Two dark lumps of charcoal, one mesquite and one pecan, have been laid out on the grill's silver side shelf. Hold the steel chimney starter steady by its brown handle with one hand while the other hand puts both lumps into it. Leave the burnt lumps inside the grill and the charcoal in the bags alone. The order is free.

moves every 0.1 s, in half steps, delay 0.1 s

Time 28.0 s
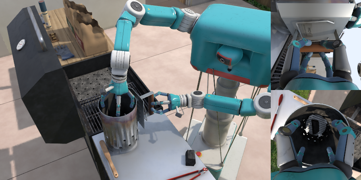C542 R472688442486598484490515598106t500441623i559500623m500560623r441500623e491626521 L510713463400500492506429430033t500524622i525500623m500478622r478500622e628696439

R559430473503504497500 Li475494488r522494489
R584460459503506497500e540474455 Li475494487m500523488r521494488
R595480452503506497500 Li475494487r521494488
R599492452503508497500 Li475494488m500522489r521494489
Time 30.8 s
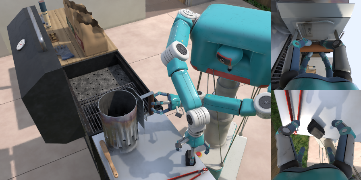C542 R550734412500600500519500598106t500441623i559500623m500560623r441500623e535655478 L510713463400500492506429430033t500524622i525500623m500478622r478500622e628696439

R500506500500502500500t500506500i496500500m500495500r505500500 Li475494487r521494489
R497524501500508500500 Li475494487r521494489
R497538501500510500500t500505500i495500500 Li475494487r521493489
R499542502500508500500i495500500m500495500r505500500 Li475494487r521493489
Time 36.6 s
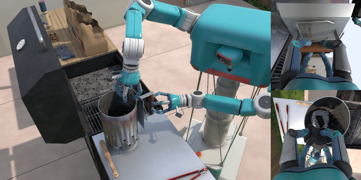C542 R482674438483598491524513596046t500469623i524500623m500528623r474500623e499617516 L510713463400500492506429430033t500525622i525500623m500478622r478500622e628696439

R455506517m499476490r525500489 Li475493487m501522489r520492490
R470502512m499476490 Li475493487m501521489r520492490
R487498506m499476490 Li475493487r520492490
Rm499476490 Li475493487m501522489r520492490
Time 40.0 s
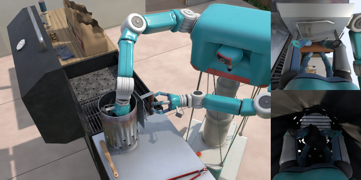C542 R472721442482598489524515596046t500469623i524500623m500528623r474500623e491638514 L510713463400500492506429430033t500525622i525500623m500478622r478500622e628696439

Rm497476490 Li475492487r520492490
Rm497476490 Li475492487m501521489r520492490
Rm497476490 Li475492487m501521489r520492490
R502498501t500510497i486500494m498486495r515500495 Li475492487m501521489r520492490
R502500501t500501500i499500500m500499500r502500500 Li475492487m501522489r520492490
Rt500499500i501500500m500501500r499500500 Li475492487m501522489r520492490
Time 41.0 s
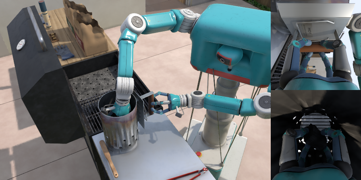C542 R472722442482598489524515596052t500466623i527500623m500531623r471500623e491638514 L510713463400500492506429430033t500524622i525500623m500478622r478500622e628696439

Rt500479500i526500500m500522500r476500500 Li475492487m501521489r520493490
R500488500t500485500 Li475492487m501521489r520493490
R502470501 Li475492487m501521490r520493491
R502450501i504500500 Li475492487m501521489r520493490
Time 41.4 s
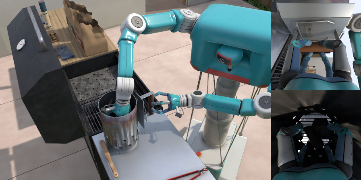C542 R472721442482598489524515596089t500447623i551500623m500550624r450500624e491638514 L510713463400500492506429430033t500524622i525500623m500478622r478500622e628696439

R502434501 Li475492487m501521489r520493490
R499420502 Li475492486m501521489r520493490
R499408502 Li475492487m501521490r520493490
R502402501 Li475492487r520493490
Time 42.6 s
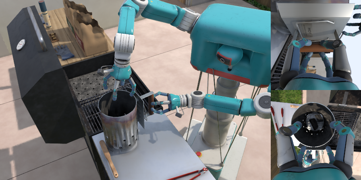C542 R476673448482598489524515596095t500445623i555500623m500554623r446500623e494616526 L510713463400500492506429430033t500524622i525500623m500478622r478500622e628696439

R522492532 Li475492487m501521489r520493490
R517494523 Li475492487m501521490r520493490
Li475492487m501521489r520493490
R503496503 Li475492487m501521490r520493490
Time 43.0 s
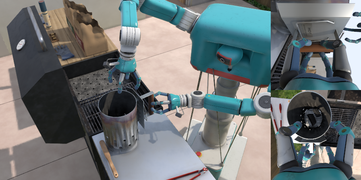C542 R480671454482598489524515596095t500445623i555500623m500554623r446500623e493613533 L510713463400500492506429430033t500524622i525500623m500478622r478500622e628696439

Li475492487m501521490r520493490
Li475492487m501521490r520493490
Lt500493497i485497494m501512495r511497495
Lt500499500i498500500m500501500r501500500
Lt500501500i501500500m500499500r499500500
Lt500502500i502500500m500497500r498500500
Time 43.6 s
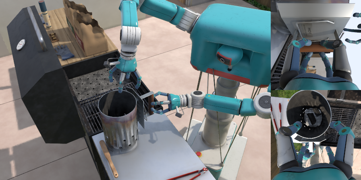C542 R481671454482598489524515596095t500445623i555500623m500554623r446500623e493613533 L510713463400500492506429430034t500525622i525500623m500478623r477500622e628696439

Lt500503500i503500500m500497500r497500500
Lt500507500i508500499m500490500r490500500
Lt500517500i518500499m500481500r482500500
Lt500513500i515500499m500484500
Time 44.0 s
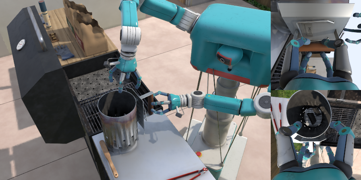C542 R481671454482598489524515596095t500445623i555500623m500554623r446500623e493613533 L510713463400500492506429430046t500531622i531500623m500472623r471500623e628696439

Li510500500r489500500
Lt500503501i503500500
L499496502
hold
L506496502
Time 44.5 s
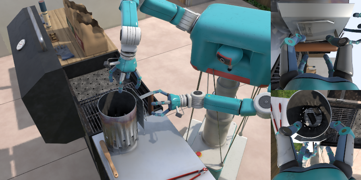C542 R481671454482598489524515596095t500445623i555500623m500554623r446500623e493613533 L510713463400500491506429430071t500543623i543500623m500458623r458500623e628696439

L518496503
L531498503
L544498504
L554498505
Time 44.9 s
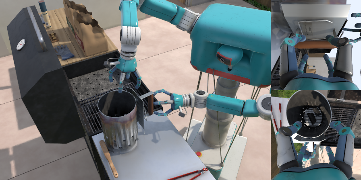C542 R481671454482598489524515596095t500445623i555500623m500554623r446500623e493613533 L515713463400500491506429430071t500543623i543500623m500458623r458500623e630697437

L557498507
L555498506
L547498505
L541498505
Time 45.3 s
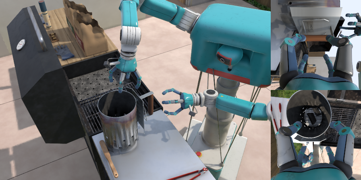C542 R481671454482598489524515596095t500445623i555500623m500554623r446500623e493613533 L527713464400500491506429430071t500543623i543500623m500458623r458500623e639698431

L533498504
L523498502
hold
L503496503
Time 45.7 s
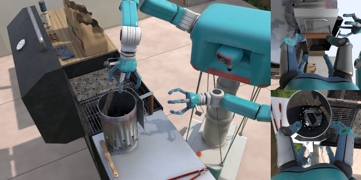C542 R481671454482598489524515596095t500445623i555500623m500554623r446500623e493613533 L533713464400500491506429430071t500543623i543500623m500458623r458500623e644700429

hold
hold
hold
hold
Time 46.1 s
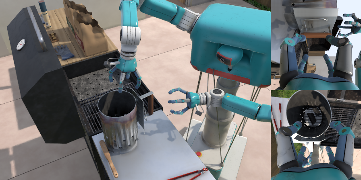C542 R481671454482598489524515596095t500445623i555500623m500554623r446500623e493613533 L533713465400500491506429430071t500543623i543500623m500458623r458500623e644700429

hold
hold
hold
hold
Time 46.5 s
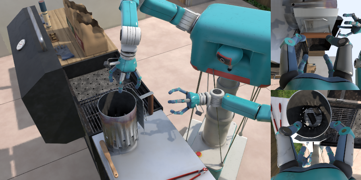C542 R481671454482598489524515596095t500445623i555500623m500554623r446500623e493613533 L533713465400500491506429430071t500543623i543500623m500458623r458500623e644700429

hold
hold
hold
hold
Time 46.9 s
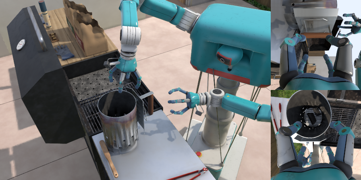C542 R481671454482598489524515596095t500445623i555500623m500554623r446500623e493613533 L533713465400500491506429430071t500543623i543500623m500458623r458500623e644700429

done
